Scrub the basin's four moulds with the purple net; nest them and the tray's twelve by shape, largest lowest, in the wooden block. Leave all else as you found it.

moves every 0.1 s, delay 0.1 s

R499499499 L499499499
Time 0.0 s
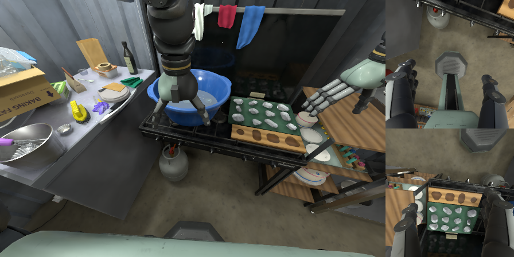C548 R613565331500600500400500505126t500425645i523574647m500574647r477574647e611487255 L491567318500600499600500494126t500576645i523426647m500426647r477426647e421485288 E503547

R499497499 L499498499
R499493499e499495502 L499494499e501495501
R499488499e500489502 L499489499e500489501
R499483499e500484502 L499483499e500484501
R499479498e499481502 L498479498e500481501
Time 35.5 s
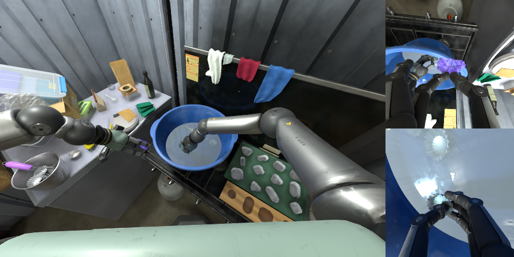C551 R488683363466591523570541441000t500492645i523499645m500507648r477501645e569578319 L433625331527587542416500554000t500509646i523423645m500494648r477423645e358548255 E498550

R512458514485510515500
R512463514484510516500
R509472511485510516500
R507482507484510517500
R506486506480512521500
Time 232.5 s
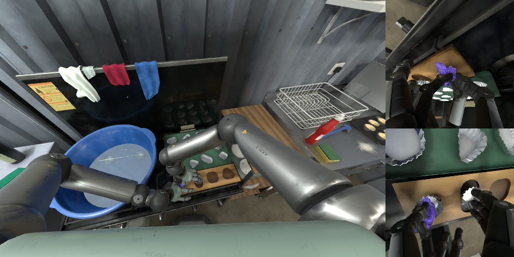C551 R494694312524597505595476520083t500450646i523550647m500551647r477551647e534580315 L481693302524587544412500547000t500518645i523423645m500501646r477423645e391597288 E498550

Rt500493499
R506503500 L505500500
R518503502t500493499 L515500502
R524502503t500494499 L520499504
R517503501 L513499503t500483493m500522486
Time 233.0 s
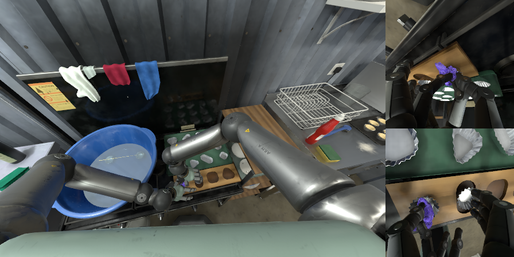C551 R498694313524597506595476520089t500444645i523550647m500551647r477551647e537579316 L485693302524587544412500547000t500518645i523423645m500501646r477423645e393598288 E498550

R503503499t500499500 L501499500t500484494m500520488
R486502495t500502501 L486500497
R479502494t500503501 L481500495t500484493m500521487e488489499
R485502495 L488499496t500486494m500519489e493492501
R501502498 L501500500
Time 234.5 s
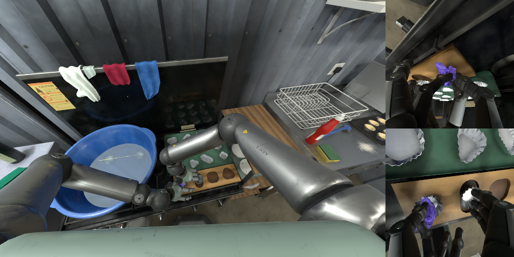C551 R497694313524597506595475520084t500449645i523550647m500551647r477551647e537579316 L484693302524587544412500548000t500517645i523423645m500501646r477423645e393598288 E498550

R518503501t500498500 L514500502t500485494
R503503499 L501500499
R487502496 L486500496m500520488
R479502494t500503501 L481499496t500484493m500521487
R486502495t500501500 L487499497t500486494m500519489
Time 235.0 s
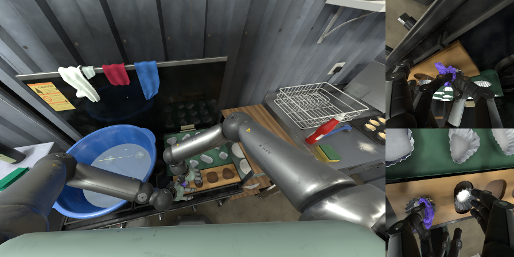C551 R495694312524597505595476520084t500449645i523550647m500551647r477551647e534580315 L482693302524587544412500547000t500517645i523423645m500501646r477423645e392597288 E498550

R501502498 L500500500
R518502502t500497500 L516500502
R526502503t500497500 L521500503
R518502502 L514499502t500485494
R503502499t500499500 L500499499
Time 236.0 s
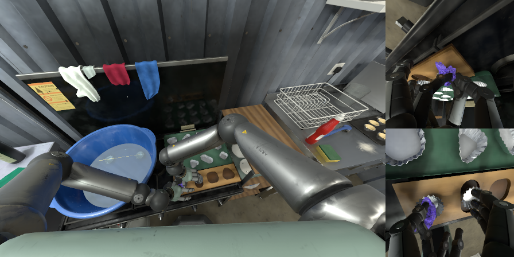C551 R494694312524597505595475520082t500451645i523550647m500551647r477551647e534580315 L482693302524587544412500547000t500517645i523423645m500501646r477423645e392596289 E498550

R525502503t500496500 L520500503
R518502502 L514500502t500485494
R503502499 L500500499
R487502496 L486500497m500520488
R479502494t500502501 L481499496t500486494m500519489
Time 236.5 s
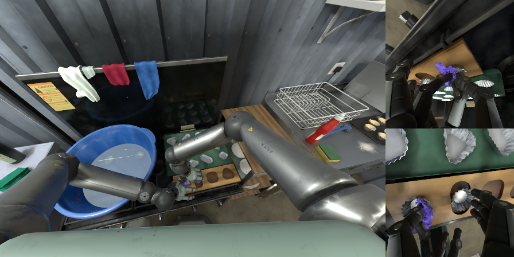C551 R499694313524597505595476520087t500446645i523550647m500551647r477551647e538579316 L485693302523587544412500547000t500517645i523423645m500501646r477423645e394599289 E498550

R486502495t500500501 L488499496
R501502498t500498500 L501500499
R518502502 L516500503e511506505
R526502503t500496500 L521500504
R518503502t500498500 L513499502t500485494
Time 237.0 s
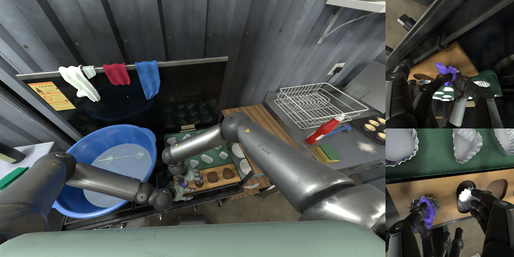C551 R499694313524597505595476520086t500447645i523550647m500551647r477551647e539579316 L486693303524587544412500547000t500517645i523423645m500501646r477423645e395598290 E498550

R502502499 L499499499
R486502495 L486500497m500521488
R479502494t500503500 L481500496t500486494m500519489
R486502495 L488499497
R502502498 L501500499
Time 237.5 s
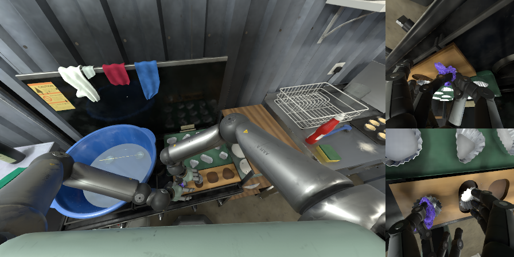C551 R494694312524597505595475520083t500450645i523550647m500551647r477551647e535580315 L482693302524587544412500547000t500517645i523423645m500501646r477423645e392596289 E498550

R518502502 L516500502
R525502503t500496501 L521499503
R518502502 L513499502t500485494
R503502499 L500500499
R487502496 L486500497m500521488e492491501
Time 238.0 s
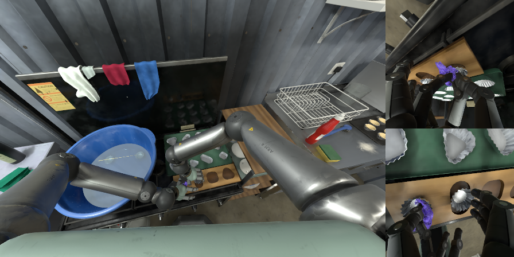C551 R499694313523597505595476520088t500445645i523550647m500551647r477551647e538579317 L486693302523587544412500547000t500517645i523423645m500501646r477423645e394599289 E498550

R479503494t500503500 L481500496t500486494m500519489
R486503495 L488499497
R500502497 L500500499
R513502501t500495500 L511500502
R517502502 L514500502
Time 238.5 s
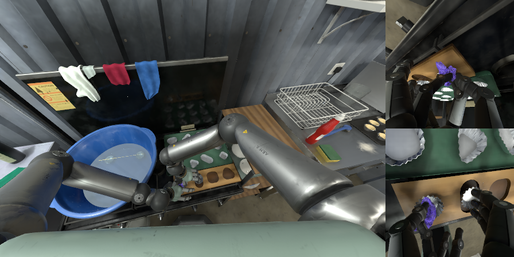C551 R496694312524597505595476520084t500449645i523550647m500551647r477551647e536580315 L483693302524587544412500547000t500517645i523423645m500501646r477423645e393597289 E498550

R510502500t500497500 L507499500t500483493m500523486
R501502498 L499499499t500486494m500519489
hold
hold
L501500499
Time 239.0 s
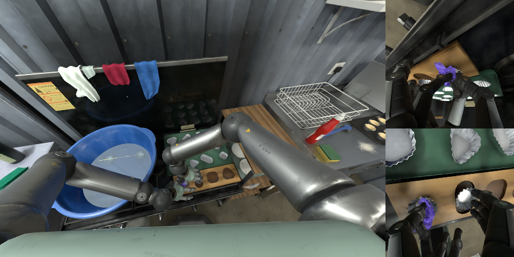C551 R497694313524597505595475520085t500448645i523550647m500551647r477551647e537579316 L484693302524587544412500547000t500517645i523423645m500501646r477423645e394597289 E498550

hold
hold
L500492499
L499484498
L498480499
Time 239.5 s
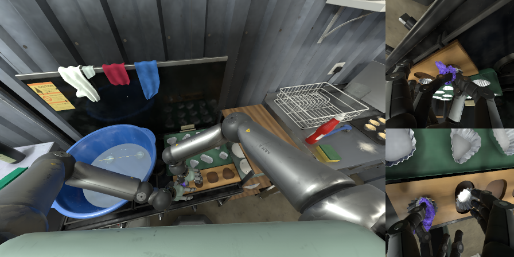C551 R497694313524597505595475520085t500448645i523550647m500551647r477551647e536579316 L484690302524587544412500547000t500517645i523423645m500501646r477423645e393597289 E498550

L498478499t500484493m500521487e491492498
L499476500t500481492m500525484e492492498
L499477501t500478490m500529480
Rt500498501 L499478501t500476488m500532476
L499481500t500473486m500535472
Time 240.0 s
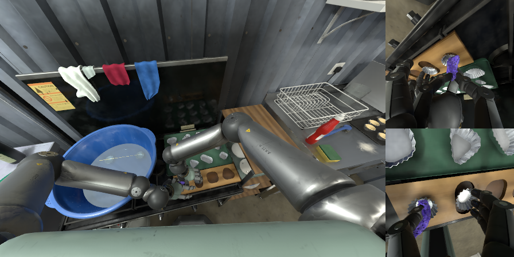C551 R497694313524597505595476519086t500446645i523550647m500551647r477551647e537579316 L482679301524587544412500547000t500517645i523423645m500501646r477423645e387593286 E498550

L499487499t500471484m500538468
hold
Rt500502501
Rt500503500
L500497499
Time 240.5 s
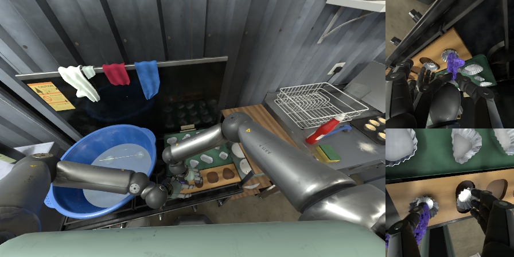C551 R497694312523597505595476520088t500445645i523550647m500551647r477551647e537579316 L482676301524587544412500548000t500517645i523423645m500501646r477423645e386593285 E498550

Rt500504500 L501492499
L501488499
L500490499
Lt500473486m500536472
Lt500472485m500537470
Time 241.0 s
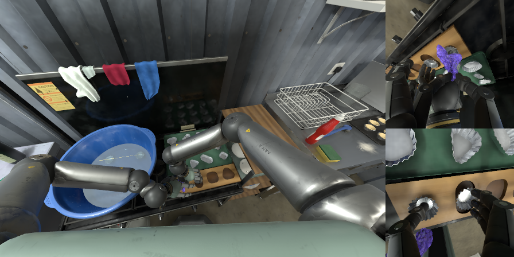C551 R497694313524597505595476520085t500448645i523550647m500551647r477551647e537580316 L482673301524587544412500548000t500517645i523423645m500501646r477423645e386594285 E498550

L501500499t500477489i500501501m500531478r500501500
Lt500483492i500504501m500523485r500504501
L501499499t500486494i500503501m500519489r500502501
L501496499i500501500r500499500
L501492499i500498499
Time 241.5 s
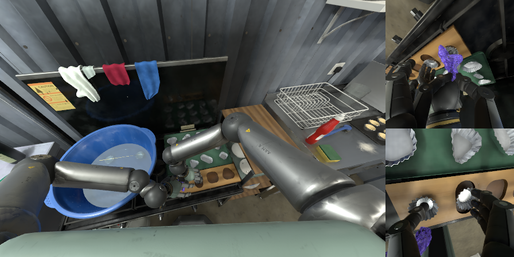C551 R497694313524597505595476520085t500448645i523550647m500551647r477551647e537580316 L482672301524587544412500547000t500517645i523426646m500501646r477425646e386594285 E498550

L501490499t500483493i500497499m500523486r500498499e501500501
L501489500t500480491m500527482e502500503
L502492500t500477489m500530478
Lt500474487m500534474
L501499500t500472485m500537470
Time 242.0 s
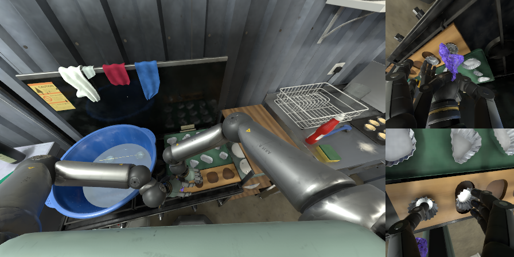C551 R497694313523597505595476520085t500448645i523550647m500551647r477551647e537580316 L482669301524587544412500548000t500517645i523423645m500501646r477423645e387595285 E498550

Lt500471484m500538468
hold
Lt500476488i500502501m500532476r500502501
R502499498 L501498500t500481492i500505502m500525484r500505502
R502495498 L501495501t500485494i500503501m500520488r500503501
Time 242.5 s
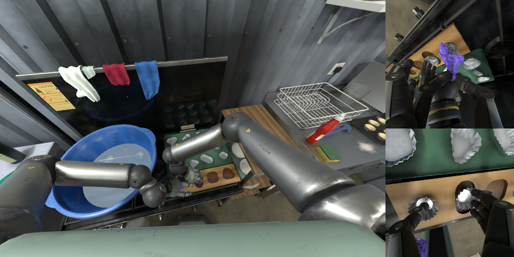C551 R497694313524597505595476520085t500448645i523550647m500551647r477551647e537579316 L482668301523587544412500547000t500517645i523424646m500501646r477424646e387595285 E498550

R501491499 L501494501t500484494i500501500m500521487r500501500
R500488499t500499500 L501493501t500485494i500498499m500521488r500498499
R500488498 L501494501t500481492i500497499m500525484r500497499
R500488498 L501495501t500478490m500529480
R499487498 L502497501t500476488m500532476
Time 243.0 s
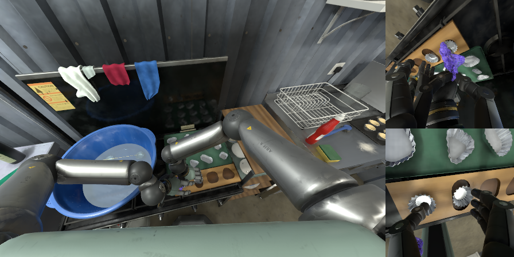C551 R498690313525597505595474520085t500448645i523550647m500551647r477551647e537577316 L481665302524587544412500548000t500517645i523424646m500501646r477424646e388595286 E498550

R498487498 Lt500473486m500535472r500499500
R499491498 L502500501t500471484i500499500m500538468
hold
hold
hold
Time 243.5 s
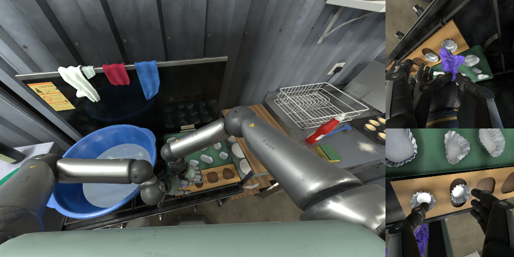C551 R498687313525597505595474520085t500448645i523550647m500551647r477551647e538575317 L482665302524587544412500548000t500517645i523422645m500501645r477422645e389595286 E498550

R506499500499500505500t500501500m500499500e515495505
R514500502498500510500t500504500i500496500m500496500r500496500
R522501504498500513500t500505500m500492500r500493500 Lt500473486i500501500m500536472
R523503504497500514500i500496500m500495500r500496500 L502499499t500479490i500502501m500529480r500502501
R519506503498500512500i500496500m500495500r500496500 Lt500484493i500503501m500521487r500503501
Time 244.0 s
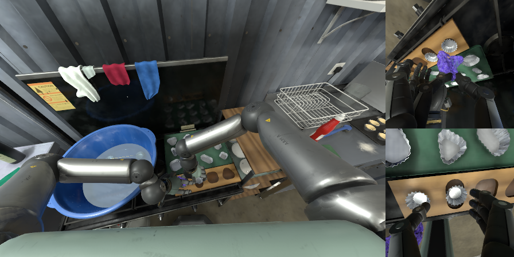C551 R505687314508600501598492520075t500452645i523547647m500545647r477546647e558572321 L482665302523587544412500547000t500517645i523423646m500501646r477423646e389595286 E498550

R514510502499500509500t500502500i500496500m500496500r500496500 L499498499t500486495m500519489r500502500
R508514500t500502500i500496500r500496500 L494493504i500500499
R503516500t500503500i500497500 L489487511r500498499
R500515500t500504500 L484478520i500498499
R500511499t500505500i500497500m500498500r500497500 L481470526e483469505
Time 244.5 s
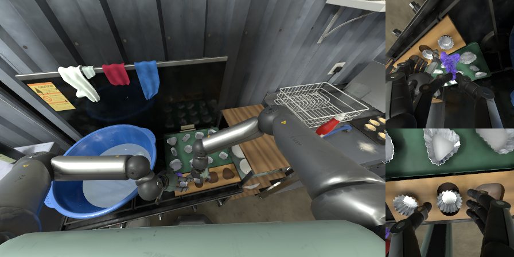C551 R508694315500600500598500520069t500454645i523542647m500541647r477542647e566575320 L478661306523587544412500547000t500517645i523424645m500501646r477424646e387593286 E498550

R500506499t500507500i500494500m500494500r500494500 L484464532e487465509
Rt500510500i500491500m500491500r500491500 L490463534500500500500i500499500r500499500e493468510
Rt500504500i500498500m500499500r500498500 L492462535e497469510
R501500499t500506499i500497499m500498499r500497499 L491462535
R501493499t500511498i500495499m500495499r500493499 L480467529500501500500
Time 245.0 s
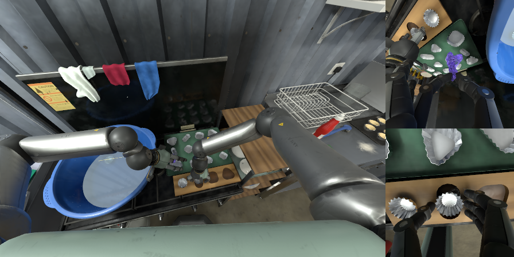C551 R508696315500600501598500520057t500461645i523536647m500536647r477538647e565577319 L471642324524587544412500548000t500517645i523422645m500501646r477422645e381576290 E498550

R501484499t500514497i500493499m500492499r500492499 L467472523500502500500
R498476499t500513497i500493499m500492499r500492499 L456481512500503500500
R494473498500500500500t500511498i500493499m500492499r500493499 L450490503501503500500
R483479497t500495502i500500501m500501501r500500501 L449496499501503500500
R479488496 L460498499500503500500
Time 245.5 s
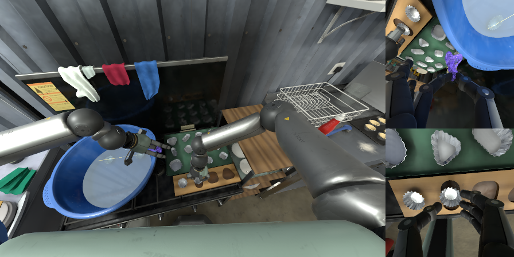C551 R506686315500600501598500520032t500477642i523527645m500526645r477528645e567572320 L450632332526587543414500551000t500517645i523422645m500501646r477422645e366565274 E498550

R487495498 L481499500
hold
hold
R502500499
hold
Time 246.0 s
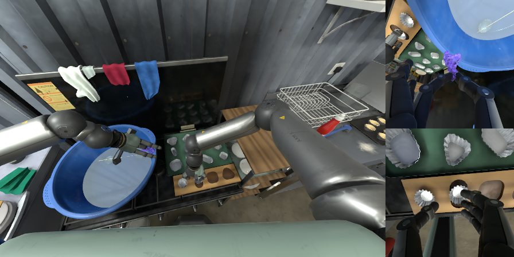C551 R502684314500600500598500520044t500469645i523530647m500530647r477530647e562571321 L442632333527587542415500553000t500517645i523422645m500501646r477422645e361563263 E498550

hold
L500499498
hold
hold
R504501500t500497500i500503500m500503500r500503500
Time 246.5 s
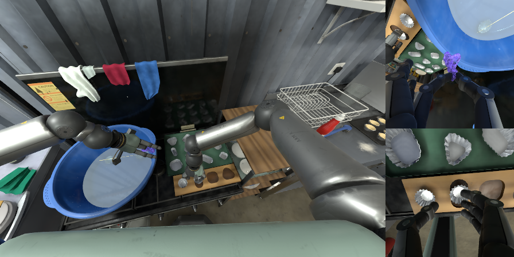C551 R501684314500600500598500520044t500468645i523530647m500530647r477530647e562571321 L442632332527587542415500553000t500517645i523422645m500501646r477422645e361563263 E498550

R506502500t500494500i500506500m500506500r500506500
R507502500t500491500i500509500m500509500r500509500
R507502500t500490500i500509500m500509500r500509500
R506503501t500493500
R506503501
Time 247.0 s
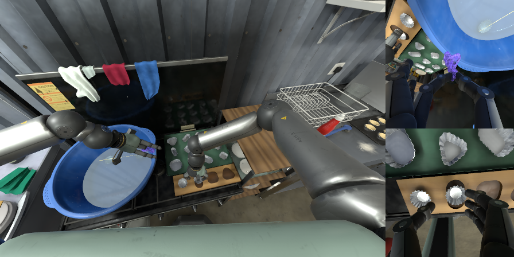C551 R504686315500600500598500520063t500459645i523540647m500540647r477540647e564572321 L442632332527587542415500553000t500517645i523422645m500501646r477422645e361563263 E498550

R506503501
R505503500i500501500
R505505500
R505507500
R505513500
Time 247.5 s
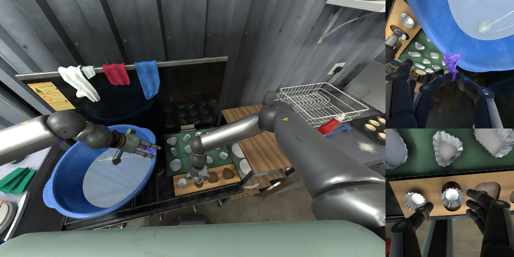C551 R507689315500600500598500520066t500457645i523541647m500541647r477541647e566573320 L442632332527587542415500553000t500517645i523422645m500501646r477422645e361563263 E498550

R504518500
R502517499
R500512499
R500507500
hold
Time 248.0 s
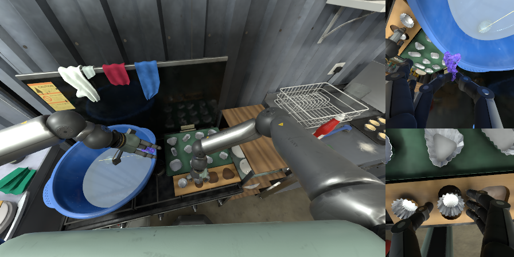C551 R507696316500600500598500520066t500457645i523541646m500541646r477541646e565578319 L442632332527587542415500553000t500517645i523422645m500501646r477422645e361563263 E498550

R501501499
Rt500504500i500496500m500496500r500496500
Rt500507500i500493500m500493500r500493500
Rt500511500i500490500m500490500r500490500
Rt500504500i500499500m500499500r500498500
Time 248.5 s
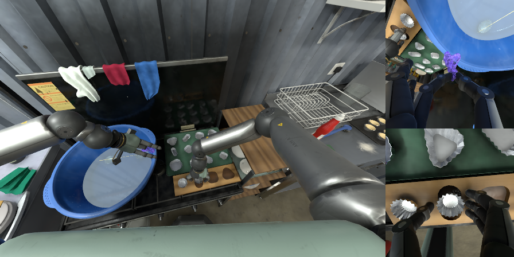C551 R507696316500600500598499520060t500460645i523538646m500538646r477538646e565578319 L442632332527587542415500553000t500517645i523422645m500501646r477422645e361563263 E498550

Rt500509499i500496500m500496500r500496500
Rt500514497i500493499m500493499r500493499
hold
Rt500512498i500493499m500490499r500492499
R501496499i500494500m500489499r500494500
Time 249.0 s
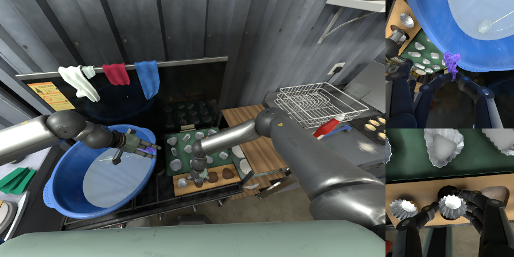C551 R507696316500600500598499520045t500471643i523529646m500534646r477529646e565578319 L442632332527587542415500553000t500517645i523422645m500501646r477422645e361563263 E498550

R501488499t500507499i500496500m500490499
R500480499t500504500i500499500m500491499r500498500
R499474499t500502500i500502500m500493499r500499500
R490475497t500501500r500501500
R478482495t500501500i500503501m500495500r500502500
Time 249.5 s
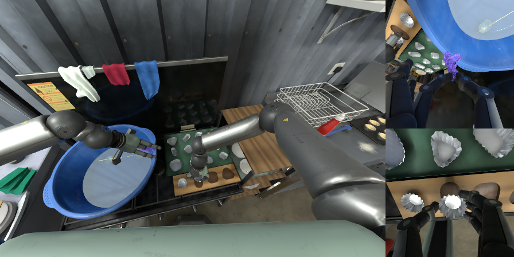C551 R506686316500600501598500520046t500470644i523527646m500534646r477527646e566572321 L442632332527587542415500553000t500517645i523422645m500501646r477422645e360562263 E498550

R467490494
R460496493t500501500m500496500
R463499493t500500501i500501500
R472499494i500501500
R483499496
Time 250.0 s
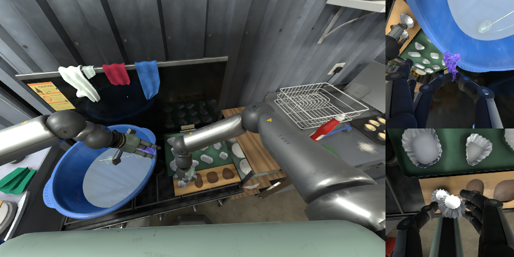C551 R488684312500600500598500520047t500468645i523529647m500533647r477529646e550573320 L442632332527587542415500553000t500517645i523422645m500501646r477422645e361563263 E498550

R494499498t500501499i500501500r500501500
hold
hold
hold
R498507496t500503500i500499500
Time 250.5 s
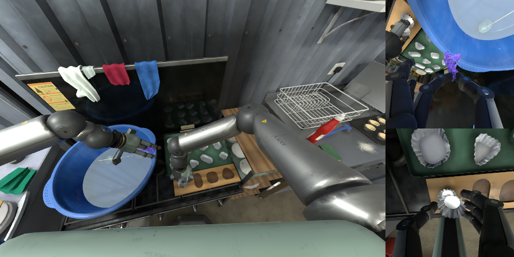C551 R486684312500600500598500520047t500468645i523530647m500532647r477530646e548574320 L442632332527587542415500553000t500517645i523422645m500501646r477422645e361563263 E498550

R496513493t500504499m500496499r500499500
R496515493t500505499
R498514495t500504499
R500514497t500503500
R500511498t500502500m500497500
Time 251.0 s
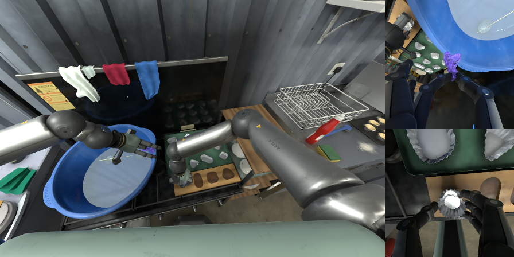C551 R484692310500600500598500520046t500469645i523529647m500533647r477529646e545579318 L442632332527587542415500553000t500517645i523422645m500501646r477422645e361563263 E498550

R500506499t500501500m500499500
Rt500500499m500501500r500501500
R501499499t500499500i500501500
Rt500499500i500502500m500501500r500502500
Rt500498500m500501500r500502500
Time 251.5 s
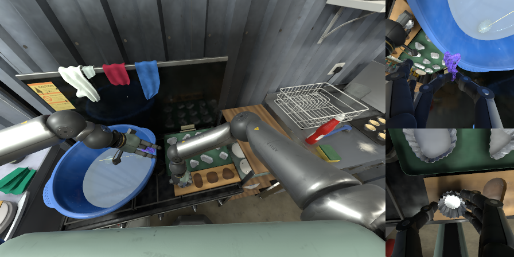C551 R484693309500600500598500520049t500468645i523529647m500534647r477530646e544580317 L442632332527587542415500553000t500517645i523422645m500501646r477422645e361563263 E498550

Rt500496500i500504500m500503500r500504500
Rt500493500i500508500m500506500r500507500
Rt500493500i500508500m500506500r500508500
Ri500506500
Rm500501499
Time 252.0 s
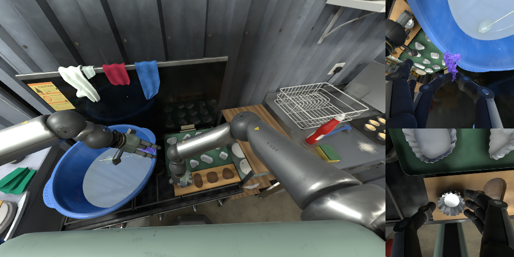C551 R484693309500600500598500520060t500462645i523537647m500540647r477537646e544580317 L442632332527587542415500553000t500517645i523422645m500501646r477422645e361563263 E498550

Rt500498500
R501498499m500499500
R502491500
R503484501t500502500i500498500m500498500r500498500
R503483501t500506500i500495500m500495500r500495500
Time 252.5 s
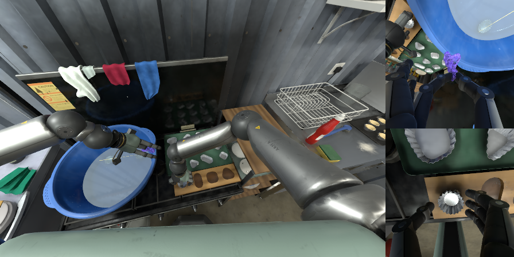C551 R484690310500600500598500520062t500460645i523539647m500539647r477539646e545578318 L442632332527587542415500553000t500517645i523422645m500501646r477422645e361563263 E498550

R502485500t500509500i500491500m500492500r500492500
R502491500t500511500i500489500m500490500r500489500
Rt500512500i500489500m500489500r500489500
Rt500504500i500498500m500496500r500497500
R500499499t500504499i500498499m500498499r500499500
